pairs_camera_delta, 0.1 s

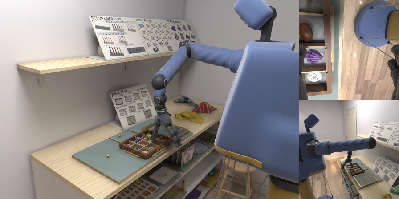R 94 252 1446, 12 98 18, 78 1 -62, 152, tips 0 -92 176, 15 90 178, -15 90 178. Base. Camera 772, 3 -95 -30

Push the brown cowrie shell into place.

position x=+1 y=+0 z=+3 rotation rx=-0.1 ry=+0.0 rz=+0.0 grip=-1 thumb thumb_x=+0 thumb_y=-1 thumb_z=+0 index index_x=+0 index_y=+0 index_z=+0 middle middle_x=+0 middle_y=+0 middle_z=+0 | base forward=+0 left=+0 turn_left=+0.0
